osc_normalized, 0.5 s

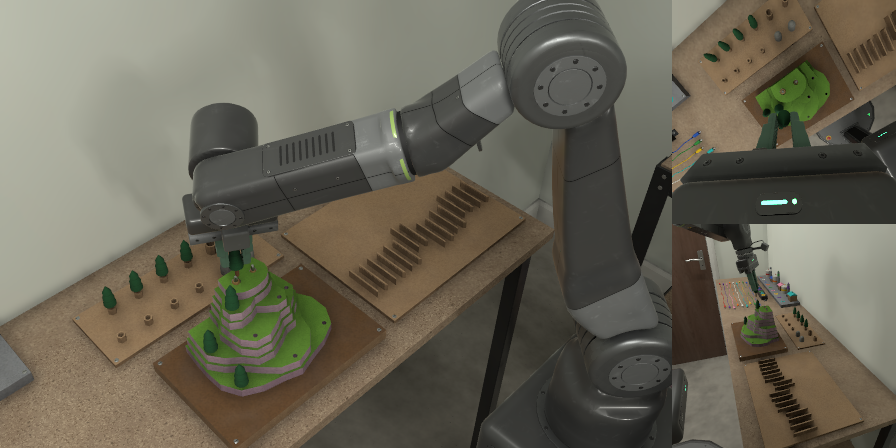R 488 288 223, 18 -10 -98, -49 -87 -1, 18. Base. Camera -143 697 972, 53 -50 -68, -69 -72 -1

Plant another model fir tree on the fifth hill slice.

[-0.182, 0.033, -0.415, -0.008, 0.004, 0.028, 0.72, 0.000, 0.000, 0.000]
